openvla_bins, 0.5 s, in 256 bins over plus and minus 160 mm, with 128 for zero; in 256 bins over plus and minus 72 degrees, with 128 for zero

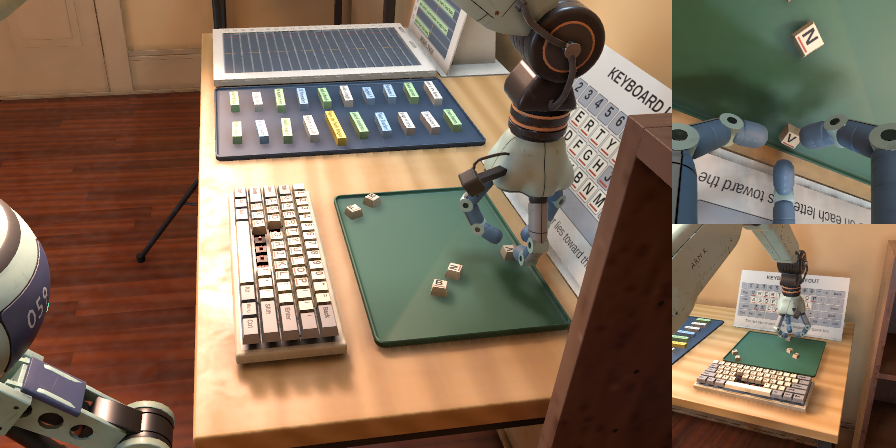R 208 26 796, -2 83 55, -9 -55 83, 29, tips 0 -23 133, 19 11 132, -20 11 133. Base. Camera 480, 1 -83 -55

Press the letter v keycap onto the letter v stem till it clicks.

128 136 133 128 129 129 31 128 134 128 123 125 128 133 125 128 128 128 128
